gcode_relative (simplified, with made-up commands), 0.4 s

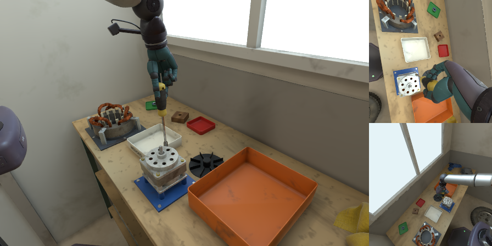R 509 -155 1119, -28 -38 -88, 64 61 -47, 32, tips 15 24 124, 24 69 125, 6 73 125, -10 42 56, -21 41 51. Base. Camera 221 -652 1360, 52 69 -51, 78 -62 -5

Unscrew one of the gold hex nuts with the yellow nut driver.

G91 G1 X-1.9 Y-0.6 Z0.4 A0.1 B0.2 C50.6 S17.6
